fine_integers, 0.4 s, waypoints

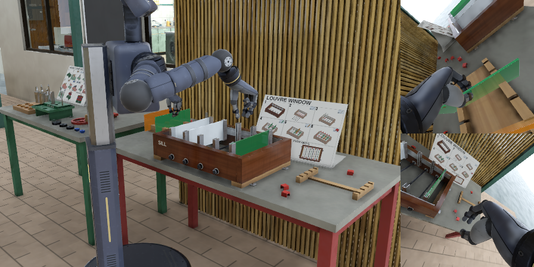R 340 -419 331, 0 0 -100, 96 30 0, 20, tips 16 29 124, 24 64 126, 6 65 125, -10 40 66, -21 39 59. L 359 574 102, 0 -1 -100, -48 88 -1, 1, tips 15 -38 124, 23 -54 125, 6 -54 126, -10 -40 64, -21 -39 58. Base. Camera -256 -1725 683, 31 91 -28, 95 -32 -1
34038,-41916,33144,-18634,-25265,27,2008,1553,2932,12393,2384,6394,12575,620,6488,12542,-974,3981,6598,-2108,3871,5915,35863,57406,10165,-7845,30413,-101,68,1477,-3809,12395,2336,-5383,12489,639,-5371,12555,-977,-4035,6376,-2088,-3889,5764,0,0,0

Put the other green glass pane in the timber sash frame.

34018,-41950,33139,-18633,-25264,20,2027,1559,2889,12422,2381,6465,12497,618,6492,12540,-977,3986,6614,-2085,3883,5874,35868,57381,10725,-7847,30406,-96,37,1657,-5206,11936,2259,-4779,12300,535,-4670,12155,-971,-4026,5953,-2061,-3892,5414,-3,0,-3
